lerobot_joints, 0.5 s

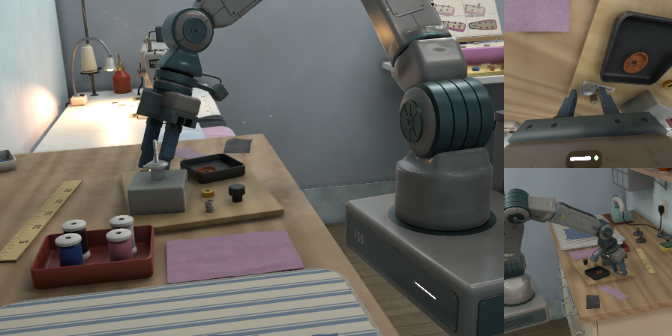R joints 92 39 79 120 -38 38 -16, 485 -179 27, 36 15 -92, -37 93 0, 42. Torso joints 443. Camera 609 788 310, -28 -91 -30, -95 30 -5
{"j1.pos": 92.0, "j2.pos": 39.1, "j3.pos": 79.4, "j4.pos": 120.5, "j5.pos": -38.4, "j6.pos": 38.3, "j7.pos": -15.6, "grip.pos": 38, "t1.pos": 442.5}

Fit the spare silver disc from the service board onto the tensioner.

{"j1.pos": 92.8, "j2.pos": 38.8, "j3.pos": 80.6, "j4.pos": 120.0, "j5.pos": -37.6, "j6.pos": 39.3, "j7.pos": -16.0, "grip.pos": 26, "t1.pos": 442.6}
